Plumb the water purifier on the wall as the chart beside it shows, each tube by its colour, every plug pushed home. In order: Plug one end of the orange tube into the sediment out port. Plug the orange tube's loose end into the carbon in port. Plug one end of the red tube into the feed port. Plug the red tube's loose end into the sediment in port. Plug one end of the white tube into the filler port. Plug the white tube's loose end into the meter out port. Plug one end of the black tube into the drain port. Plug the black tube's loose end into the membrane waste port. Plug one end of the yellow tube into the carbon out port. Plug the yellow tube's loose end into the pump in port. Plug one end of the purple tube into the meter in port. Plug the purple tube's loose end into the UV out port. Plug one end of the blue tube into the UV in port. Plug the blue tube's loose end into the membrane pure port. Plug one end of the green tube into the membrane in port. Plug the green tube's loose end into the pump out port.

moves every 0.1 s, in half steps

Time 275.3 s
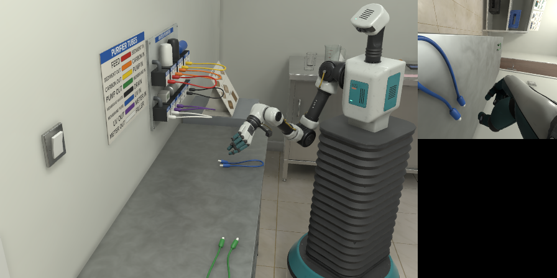C524 R524697657421561492511500401017t515525624i515570626m506544574r490540566l479539559e615704720

R504530499
R502506499
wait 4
R502496500
hold
hold
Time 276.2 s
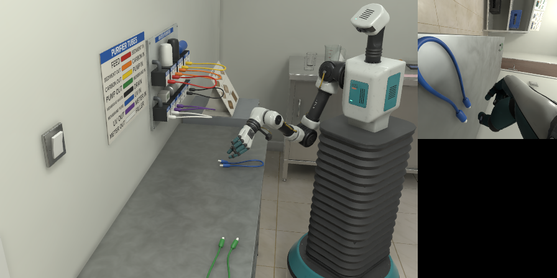C524 R524700657421561492511500401017t515525624i515570626m506544574r490540566l479539559e617704721

hold
R496518499
R492538498
R492548498500500502500
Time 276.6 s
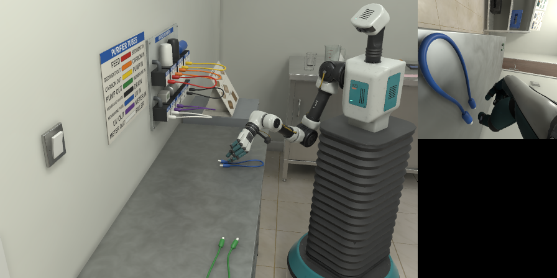C524 R523705657421561492511500401017t515525624i515570626m506544574r490540566l479539559e618705722

R493544496
R496536499
R498526500
R500514500
